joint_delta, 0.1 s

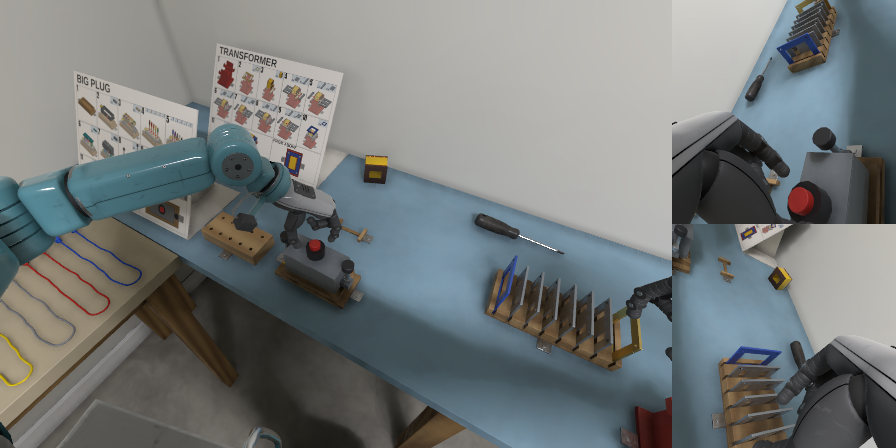R joints 25 95 -32 129 82 -42 9, 384 -334 193, 0 1 -100, 86 51 0, 25, tips 15 19 124, 15 74 125, 7 43 74. L joints 64 50 -69 106 77 -57 -8, 463 154 128, -2 1 -100, -50 86 2, 32, tips 15 -14 124, 15 -79 126, 7 -43 74. Torso joints 383. Base. Head 15 48. Camera 120 21 578, 65 17 -74, 26 -97 0

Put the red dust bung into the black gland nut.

R500500500500500500500499t500500500i500499500m500500500 L523508514516520472509499t500500500i500500500m500500500 B500500500
